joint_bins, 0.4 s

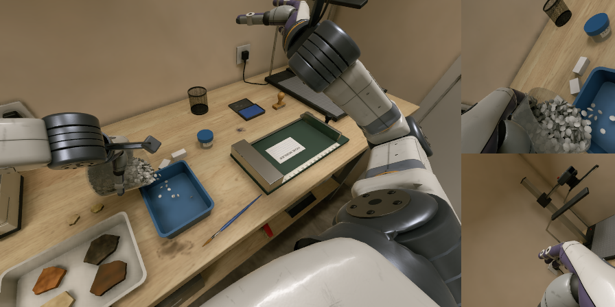R joints 36 68 -1 143 18 -92 139, 489 -378 423, 98 19 -4, 19 -98 7, 96, tips 15 -12 123, 21 106 124, 4 106 125, -13 107 122, -28 104 102. L joints 119 18 -118 113 67 -61 79, 519 7 127, 7 16 -98, -93 37 0, 96, tips 14 15 122, 21 -107 124, 3 -97 126, -13 -97 122, -28 -94 107. Torso joints 705. Camera 116 -45 516, 56 -39 -73, -57 -82 0

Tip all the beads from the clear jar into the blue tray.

126 128 129 129 128 128 128 255 128 128 128 128 128 128 128 128 128 128 128 128 128 128 128 132 116 126 138 123 114 142 233 128 128 128 128 128 128 128 128 128 128 128 128 128 128 128 129
